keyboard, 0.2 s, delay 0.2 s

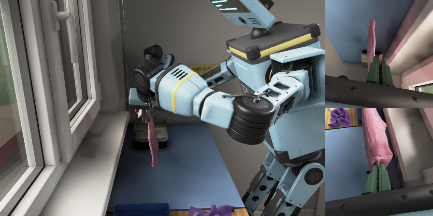R -75 337 1325, -12 76 -64, -98 -18 -2, 3. L -63 335 961, -10 82 56, -99 -11 -2, 3. Base. Camera 1416, -1 30 95, 100 3 0

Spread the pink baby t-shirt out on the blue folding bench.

R> a12 f14 s3 i3 e1 j7 x3 L> a11 f14 s1 k2 j7 x1
